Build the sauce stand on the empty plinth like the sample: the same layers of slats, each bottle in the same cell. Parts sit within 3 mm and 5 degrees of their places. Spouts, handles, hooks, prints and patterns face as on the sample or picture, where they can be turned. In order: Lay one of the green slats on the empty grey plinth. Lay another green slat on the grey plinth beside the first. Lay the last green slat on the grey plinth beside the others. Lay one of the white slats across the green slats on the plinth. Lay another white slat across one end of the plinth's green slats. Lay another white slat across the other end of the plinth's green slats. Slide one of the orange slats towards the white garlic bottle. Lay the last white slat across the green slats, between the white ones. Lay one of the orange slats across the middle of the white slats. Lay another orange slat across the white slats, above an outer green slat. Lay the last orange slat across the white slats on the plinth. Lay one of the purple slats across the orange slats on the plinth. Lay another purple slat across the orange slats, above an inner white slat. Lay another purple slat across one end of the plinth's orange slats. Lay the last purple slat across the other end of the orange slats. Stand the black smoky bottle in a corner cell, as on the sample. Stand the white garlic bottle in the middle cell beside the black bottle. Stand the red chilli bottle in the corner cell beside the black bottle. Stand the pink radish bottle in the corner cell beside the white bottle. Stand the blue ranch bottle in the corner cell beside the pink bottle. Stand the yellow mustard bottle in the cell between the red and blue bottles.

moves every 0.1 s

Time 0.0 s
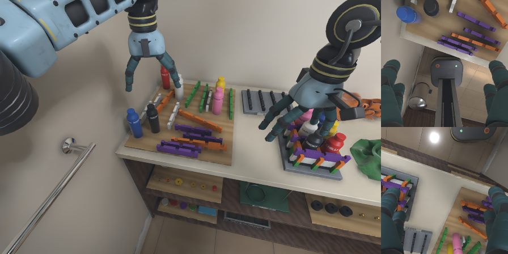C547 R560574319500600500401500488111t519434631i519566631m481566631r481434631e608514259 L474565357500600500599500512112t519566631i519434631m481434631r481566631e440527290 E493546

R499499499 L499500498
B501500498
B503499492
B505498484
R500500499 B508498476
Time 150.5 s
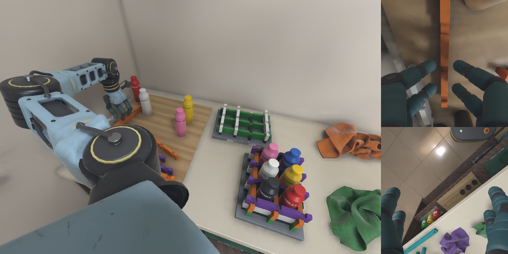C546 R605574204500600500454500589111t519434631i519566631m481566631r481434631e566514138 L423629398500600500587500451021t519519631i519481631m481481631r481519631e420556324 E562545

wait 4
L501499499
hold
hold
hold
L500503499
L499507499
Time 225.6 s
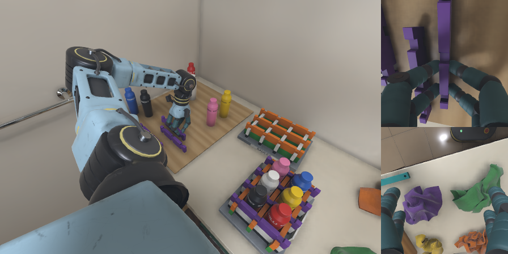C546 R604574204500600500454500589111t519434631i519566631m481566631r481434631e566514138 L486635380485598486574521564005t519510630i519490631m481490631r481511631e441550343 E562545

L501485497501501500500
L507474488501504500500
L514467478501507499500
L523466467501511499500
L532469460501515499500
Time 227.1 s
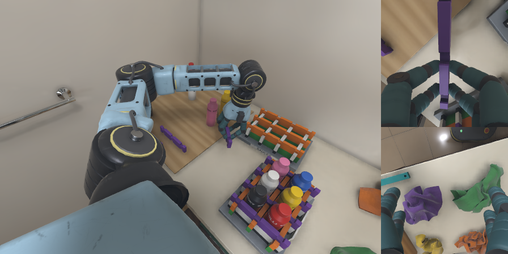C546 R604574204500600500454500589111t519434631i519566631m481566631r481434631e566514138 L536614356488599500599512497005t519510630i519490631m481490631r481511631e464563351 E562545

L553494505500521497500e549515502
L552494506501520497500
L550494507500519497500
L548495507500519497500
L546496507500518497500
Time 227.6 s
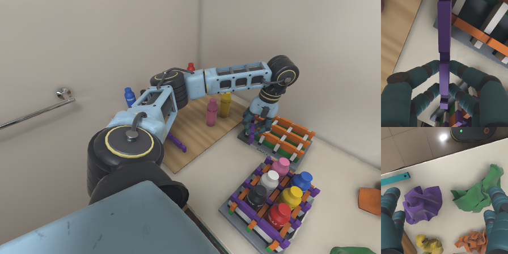C546 R604574204500600500454500589111t519434631i519566631m481566631r481434631e566514138 L558612359491600502595509469005t519510630i519490631m481490631r481511631e485568351 E562545

L544497506500517497500t500472482
L541497506500516497500
L539497505500515497500
L536498504500515497500
L535499502500514498500
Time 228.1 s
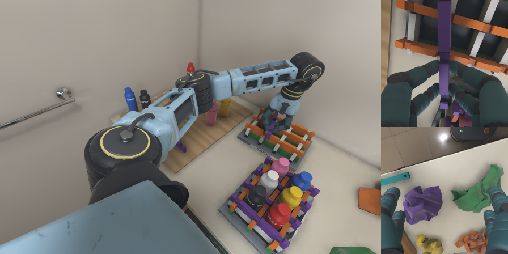C546 R604574204500600500454500589111t519434631i519566631m481566631r481434631e565514137 L576611361495600502585506447005t519510630i519490631m481490631r481511631e502567346 E562545

L533500501500513498500
L532501500500513498500
L531504499500513498500
L529507498500512498500
L519511499500508498500
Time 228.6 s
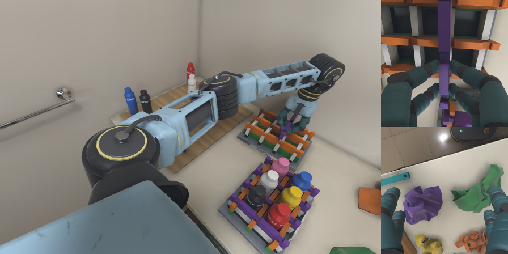C546 R604574204500600500454500589111t519434631i519566631m481566631r481434631e565514137 L590613360496600501573504432005t519510630i519490631m481490631r481511631e517564338 E562545

L509513499
L502510500
hold
L498501501501500499500
hold
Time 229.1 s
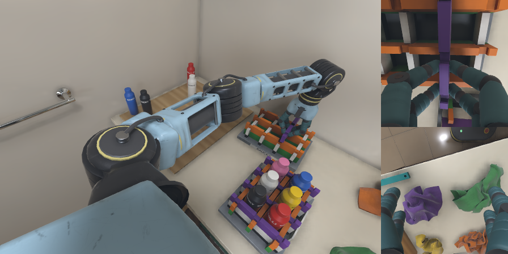C546 R604574204500600500454500589111t519434631i519566631m481566631r481434631e565514137 L591616360498600502572503431005t519510630i519490631m481490631r481511631e519565336 E562545

hold
hold
L498500499501500501500
L498501499502500502500
L497502499503501503500
L497503500503501504500
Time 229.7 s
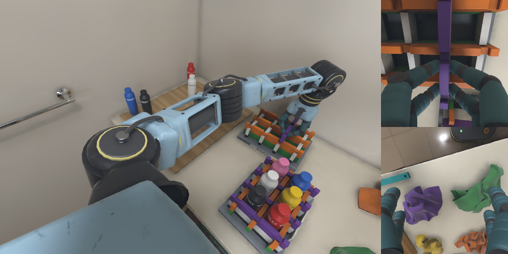C546 R604574204500600500454500589111t519434631i519566631m481566631r481434631e565514137 L591616360496600504572506431005t519510630i519490631m481490631r481511631e520565336 E562545

L497504499503501504500
L498505499
L498507499
L498510500501500501500
L498510500
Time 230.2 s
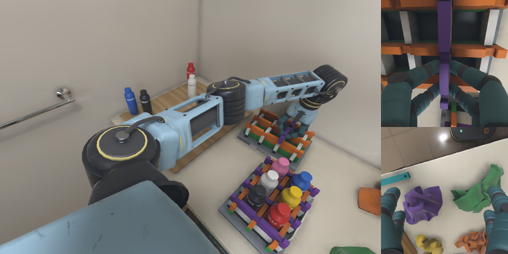C546 R604574204500600500454500589111t519434631i519566631m481566631r481434631e565514137 L590619360492599507571510430005t519510630i519490631m481490631r481511631e521566334 E562545

L499509499
L499506499
hold
hold
Lt500472483i500541465m500541465r500458463
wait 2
Lt500485493i500525486m500525486r500475486
Lt500500499i500500501m500500501r500500501
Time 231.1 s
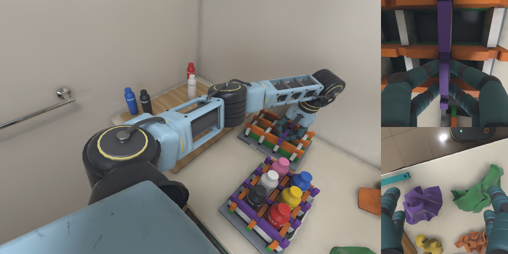C546 R604574204500600500454500589111t519434631i519566631m481566631r481434631e565514138 L591622360492599507571511430006t519511630i519489631m481489631r481511631e522566334 E562545

Lt500502500i500498500m500498500r500502500
Lt500504500i500496500m500496500r500504500
Lt500506500i500494499m500493499r500506499
Lt500507500i500493499m500493499r500507499
Lt500503501i500496500m500496500r500505500
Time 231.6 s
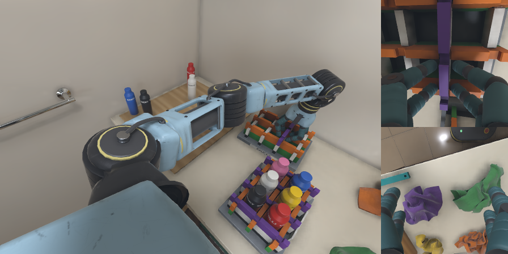C546 R604574204500600500454500589111t519434631i519566631m481566631r481434631e565514137 L590622360492599507571511430021t519519630i519482631m481481631r481518631e521566334 E562545

Lt500501501r500502500
L498496499
L498490499
L497478500500499500500
L494463500500498500500
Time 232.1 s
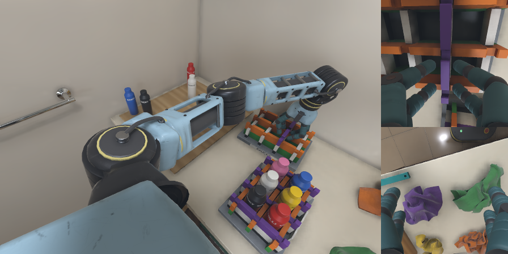C546 R604574204500600500454500589111t519434631i519566631m481566631r481434631e565514137 L590618360492599507571511431022t519519631i519481631m481481631r481519631e521565334 E562545

L487459500499495499500
L478467500499492499500
L470479500499489499500
L466491501499487500500
L464499501499486500500
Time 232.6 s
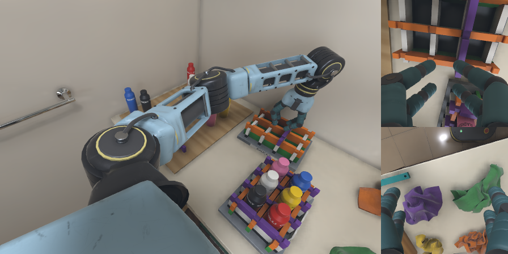C546 R604574204500600500454500589111t519434631i519566631m481566631r481434631e565514137 L581607361492600506580510441022t519519631i519481631m481481631r481519631e512563342 E562545

L464503501499485500500
L461504501499484500500
L458504501499483499500
L455504501499482499500
L453505501499481499500
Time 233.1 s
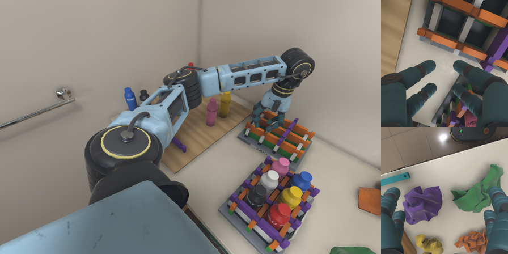C546 R604574204500600500454500589111t519434631i519566631m481566631r481434631e565514137 L564609361493600503592508462022t519519631i519481631m481481631r481519631e495566349 E562545

L451506501499479499500
L449507501499479499500
L448507501499478499500
L447506501499478499500
L447506501499478499500
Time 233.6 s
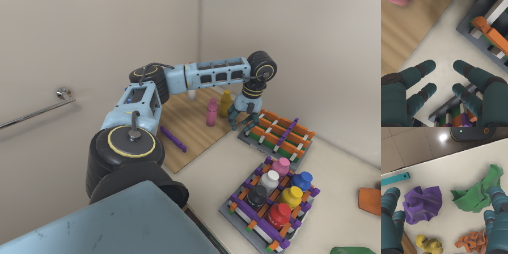C546 R604574204500600500454500589111t519434631i519566631m481566631r481434631e566514137 L543611362495600501600505492022t519519631i519481631m481481631r481519631e472565352 E562545

L447507500499478499500
L447508500499478499500
L447508500499478499500
L447507501500478499500
L447508501500478500500
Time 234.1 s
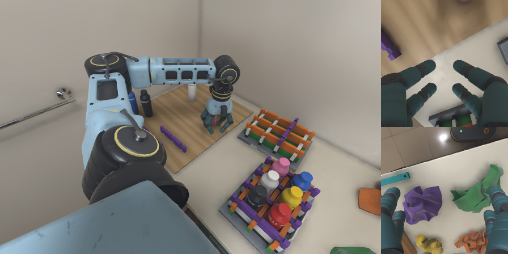C546 R604574204500600500454500589111t519434631i519566631m481566631r481434631e566514138 L521615363497600499597503524022t519519631i519481631m481481631r481519631e450555348 E562545

L446508501500478499500
L446510500500478499500
L445511500500478499500
L443513501501477499500e467473468
L446516501501478499500e472479470
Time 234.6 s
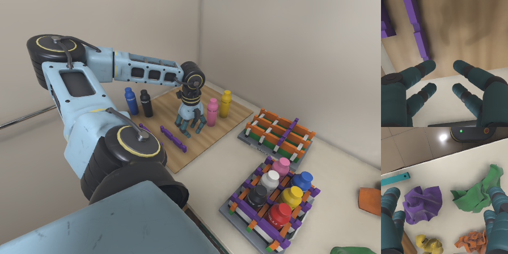C546 R604574204500600500454500589111t519434631i519566631m481566631r481434631e566514138 L498620364499600500584501554022t519519631i519481631m481481631r481519631e433542336 E562545

L453520500501481499500
L466521500500486500500
L480520499
L492515500
hold
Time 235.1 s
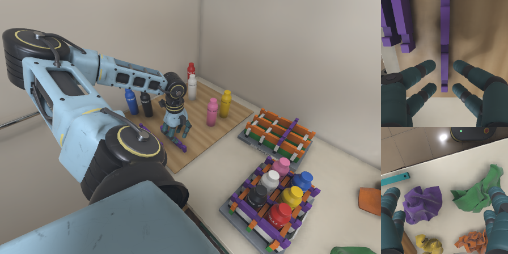C546 R605574204500600500454500589111t519434631i519566631m481566631r481434631e566514138 L487628365500600500575500567022t519519631i519481631m481481631r481519631e428538330 E562545

hold
hold
L499499498
hold
L499500499
L499504500
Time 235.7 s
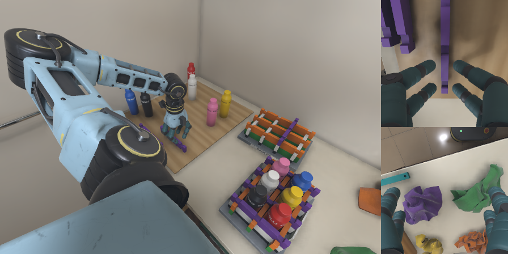C546 R605574204500600500454500589111t519434631i519566631m481566631r481434631e566514138 L487628364500600500575501567022t519519631i519481631m481481631r481519631e428538331 E562545

L498508500501499499500
L498514500
L498518499
L499517499
L499513499
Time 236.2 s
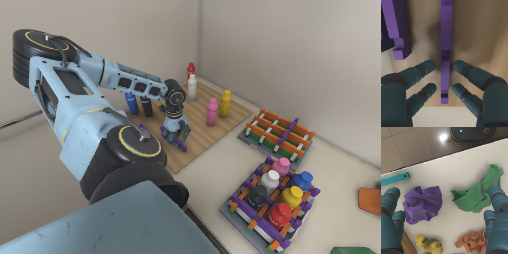C546 R605574204500600500454500589111t519434631i519566631m481566631r481434631e566514138 L487634365500600500574500567022t519519631i519481631m481481631r481519631e430539332 E562545

L500507499
hold
hold
hold
Lt500494500i500505500m500506500r500496500
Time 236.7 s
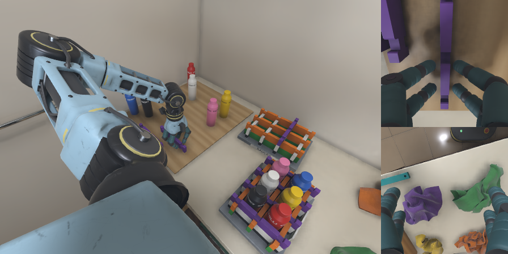C546 R605574204500600500454500589111t519434631i519566631m481566631r481434631e566514138 L487636365500600500574499567021t519519631i519481631m481481631r481519631e430539333 E562545

hold
Lt500494500i500505500m500506500r500496500
Lt500494500i500505500m500506500r500496500
Lt500494500i500505500m500506500r500496500
Lt500500499i500501499m500501499r500496500
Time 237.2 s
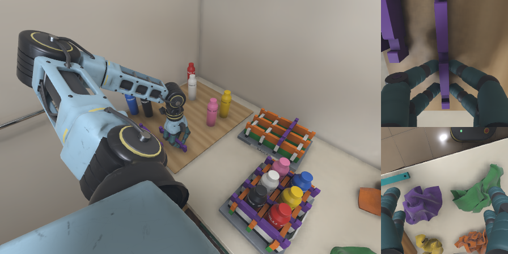C546 R605574204500600500454500589111t519434631i519566631m481566631r481434631e566514138 L487636365500600501574499567009t519511632i519486632m481488632r481514631e430539333 E562545

Lt500497499i500503499m500503499r500499500
Lt500485493i500521490m500521490r500481491
Lt500474485i500536477m500536476r500466478
Lt500468478i500544464m500543464r500458466
Lt500469479r500459467
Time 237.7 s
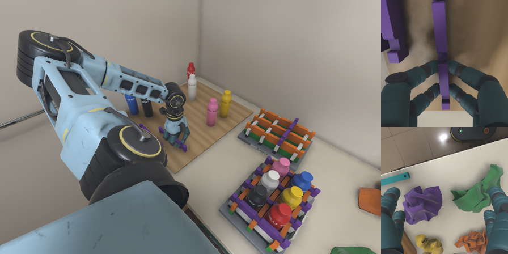C546 R605574204500600500454500589111t519434631i519566631m481566631r481434631e566514138 L487636365500600500574499567005t519509630i519488631m481490631r481511630e430539333 E562545

Lt500470480
L499498499r500460468
L500493499
L502486496500502500500
L512478487500506500500
L524474476500511500500
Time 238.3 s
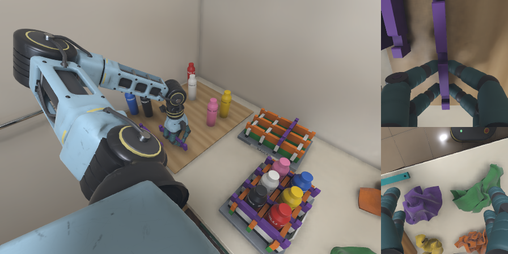C546 R605574204500600500454500589111t519434631i519566631m481566631r481434631e566514138 L488632363500600500576499565005t519509630i519488631m481490631r481511630e430538332 E562545

L538473468500516500500
L547475466500520500500e511515515
L552479471500523500500
L553482478500524500500
L552485486499524500500
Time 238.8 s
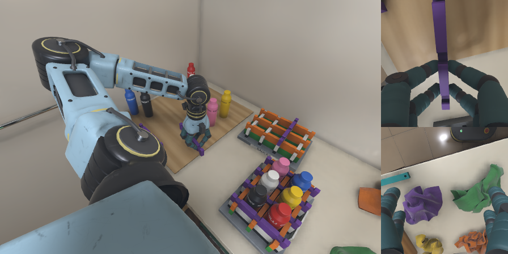C546 R605574204500600500454500589111t519434631i519566631m481566631r481434631e566514138 L507622351500600501591500541005t519509630i519488631m481490631r481511630e435544338 E562545

L550487493499523500500
L548488499500522500500
L546489504500521499500
L545489508500521499500
L544490512500521499500
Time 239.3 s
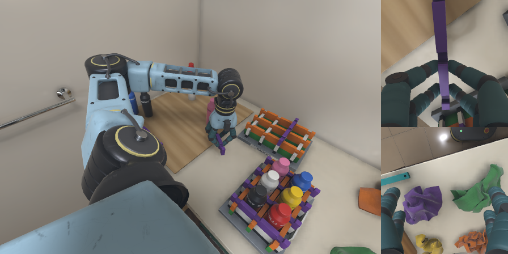C546 R604574204500600500454500589111t519434631i519566631m481566631r481434631e566514138 L528617351500600500600500510005t519509630i519488631m481490631r481511630e451557348 E562545

L542491515500521500500
L540492516501520500500
L538493517501518499500
L537493517501517499500
L535493517501517499500
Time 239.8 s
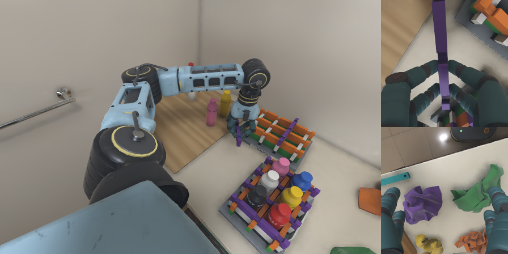C546 R604574204500600500454500589111t519434631i519566631m481566631r481434631e566514138 L545614358500600499598500481005t519509630i519488631m481490631r481511630e469565352 E562545

L534493517501517499500t499471481i500544464
L532494516501516500500
L532495516501515499500
L531495515501515499500
L531496514501515499500
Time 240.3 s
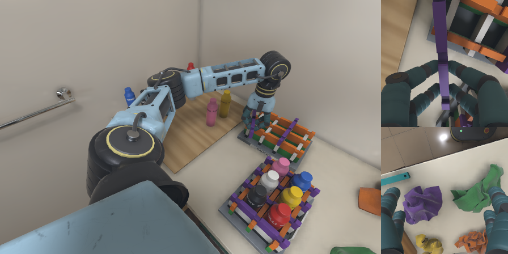C546 R604574204500600500454500589111t519434631i519566631m481566631r481434631e566514137 L560612365500600499591500458005t518509630i519488631m481490631r481511630e485568351 E562545

L530497513501515500500
L530497512501515500500
L529498510501514499500
L529499508501514499500
L527504507501513499500
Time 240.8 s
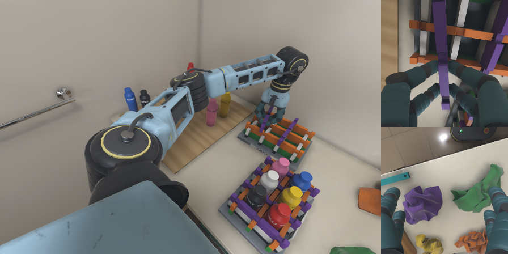C546 R604574204500600500454500589111t519434631i519566631m481566631r481434631e565514137 L573611369499600499580500439005t518509630i519488631m481490631r481511630e500567347 E562545

L525508505501512499500
L517512504502508499500
L509513502
L502509501
hold
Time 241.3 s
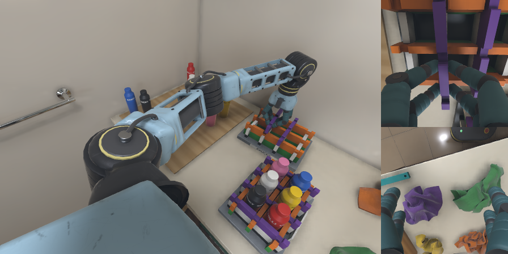C546 R604574204500600500454500589111t519434631i519566631m481566631r481434631e565514137 L580616371499600500572500431005t518509630i519488631m481490631r481511630e508566343 E562545

L498501500
hold
hold
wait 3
L498499500
hold
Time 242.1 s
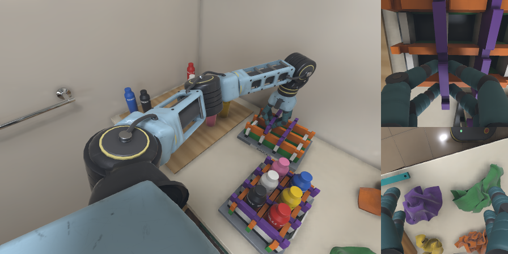C546 R604574204500600500454500589111t519434631i519566631m481566631r481434631e565514137 L580616371500600500572500431005t518509630i519488631m481490631r481511630e508567343 E562545

hold
hold
L498500499500501500500
L498500499500503501500
L498500498501504502500t500471482i500544463m500542464
L498499498501505502500
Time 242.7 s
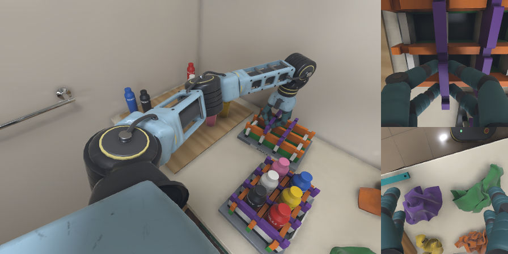C546 R604574204500600500454500589111t519434631i519566631m481566631r481434631e565514137 L579616371499600501570502429005t518509630i519488631m481490631r481511630e508567343 E562545

L498499498501504502500
L498500498501503501500
L498500499
hold
hold
hold
